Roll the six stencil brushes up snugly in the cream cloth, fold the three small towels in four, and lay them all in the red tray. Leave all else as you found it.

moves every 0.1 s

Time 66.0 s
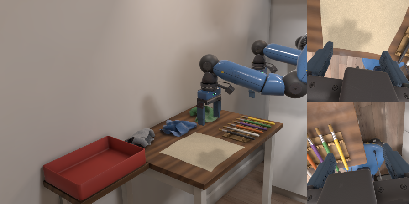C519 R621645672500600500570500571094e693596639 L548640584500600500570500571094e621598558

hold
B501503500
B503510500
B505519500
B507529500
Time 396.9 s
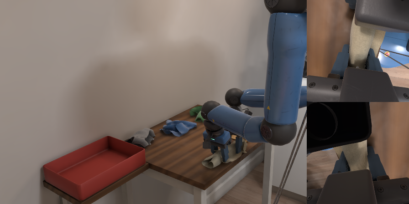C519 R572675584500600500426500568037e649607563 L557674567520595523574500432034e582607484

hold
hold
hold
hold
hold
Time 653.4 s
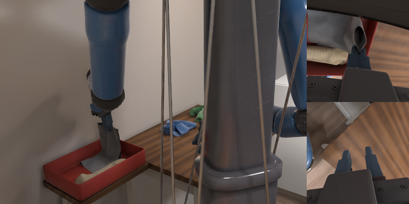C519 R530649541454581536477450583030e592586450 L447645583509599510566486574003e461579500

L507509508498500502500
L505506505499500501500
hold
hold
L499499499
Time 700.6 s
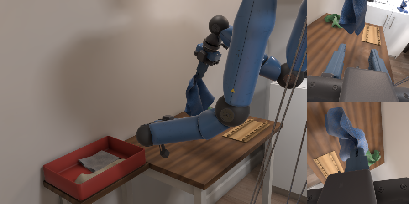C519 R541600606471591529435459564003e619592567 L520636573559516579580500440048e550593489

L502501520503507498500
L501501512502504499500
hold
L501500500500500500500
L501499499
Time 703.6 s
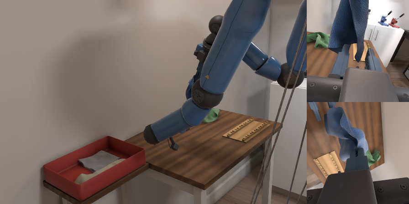C519 R541600606471591529435459564003e619592567 L534636592573497569569500427034e535585509

L506500506
hold
hold
hold
hold
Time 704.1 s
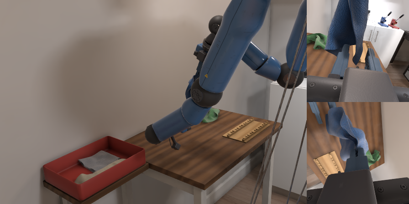C519 R540600606471591529435459564003e619592567 L535636593573496569569500427034e535585510

L500500500
hold
hold
hold
hold
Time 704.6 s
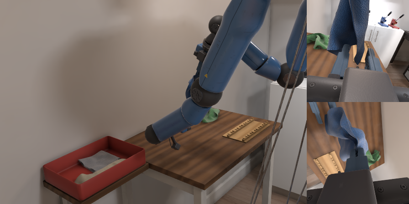C519 R540600607471591529435459564003e619592567 L535636593573496569569500427034e534585510

hold
hold
hold
hold
hold
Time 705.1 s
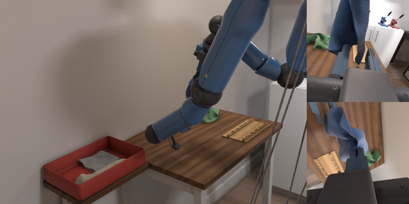C519 R540600607471591529435459564003e619592567 L535636593573496569569500427034e534585510

hold
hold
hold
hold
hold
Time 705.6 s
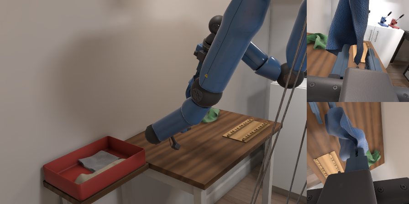C519 R540600606471591529435459564003e619592567 L535636593573496569569500427034e534585510

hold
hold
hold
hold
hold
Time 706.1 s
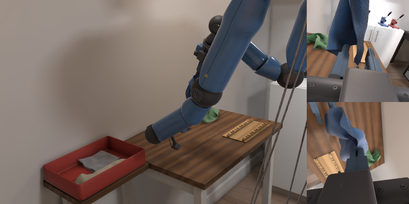C519 R540600606471591529435459564003e619592567 L535636593573496569569500427034e534585510

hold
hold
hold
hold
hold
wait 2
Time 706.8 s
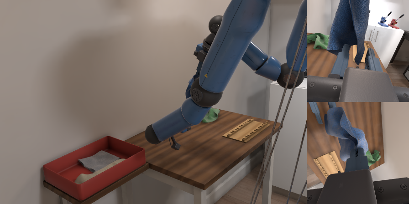C519 R540600606471591529435459564003e619592567 L535636593573496569569500427034e534585510

L500500500500500500494
L501500500
hold
hold
L500500500500500500494
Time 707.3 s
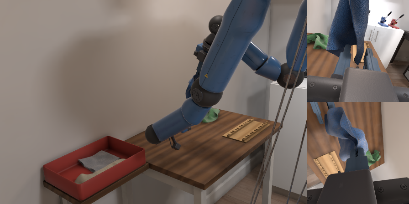C519 R540600607471591529435459564003e619592567 L535636593573496569569500427022e535585510

hold
hold
L500500499500500500495
L501500499
hold
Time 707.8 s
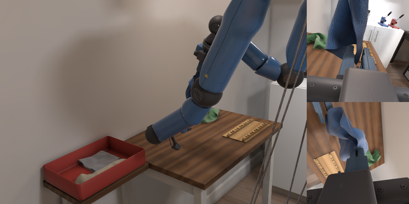C519 R540600607471591529435459564003e619592567 L536636593573496569569500427017e535585510

hold
L500500500500500500494
hold
L501500500
hold
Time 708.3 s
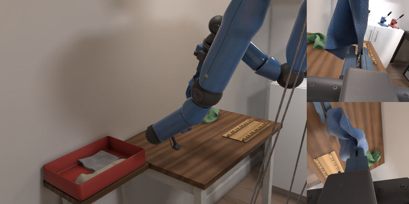C519 R540600607471591529435459564003e619592567 L536636593573496569569500427011e535585510

hold
L500500500500500500497
L500500500500500500497
L500500500500500500497
hold
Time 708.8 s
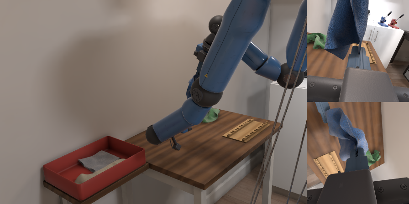C519 R540600607471591529435459564003e619592567 L536636593573496569569500427002e535585510

hold
L501500499
hold
hold
L500500500
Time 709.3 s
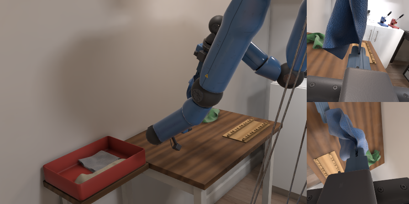C519 R540600606471591529435459564003e619592567 L536636593573496569569500427002e535585510

hold
hold
hold
hold
hold
hold
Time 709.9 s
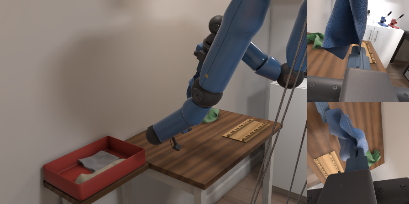C519 R540600606471591529435459564003e619592567 L536636593573496569569500427002e535585510

hold
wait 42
R502501501498500501500 L497496498497500505500
R503502502496500502500 L494492496494499510500
R504502502495500502500 L494488495494499513500
R504502502495500503500 L493487494493499514500
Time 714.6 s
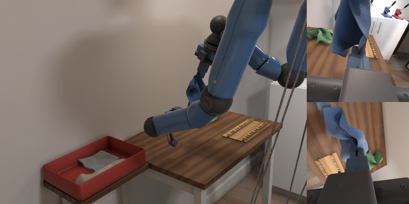C519 R541601607469592524436461566003e620592567 L534634592572510569569504428002e542589502

R504503502495500503500 L492487494492498514500
R504504503494499503500 L491487495493498514500
R503504503494499503500 L491487495493499515500
R503504502495500502500 L491487495492499515500
R503504502495500502500 L492487495492499515500
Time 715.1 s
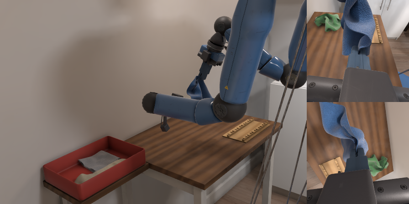C519 R543603608464592515437464569003e623592568 L530627589564537567569512428002e550592494

R503504502494500503500 L493488495493499515500
R502504501494499503500 L493488496493499514500
R502504500494499503500 L493487496492499514500
R502504500494500503500 L494487497492498515500
R501506499494501503500 L496488498493498514500
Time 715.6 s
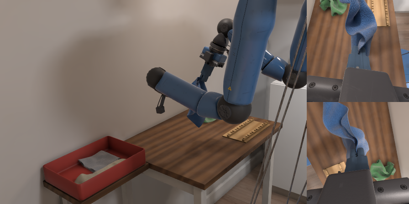C519 R544605609459591505439469573003e625593568 L525620586548563561566520428002e552593493

R500507497493501504500 L497488499494498513500
R499507497493501504500 L497488499494498514500
R499507497493501504500 L497488499494498514500
R500507497493501504500 L496488499494498513500
R500508497493502505500 L496488499494498513500
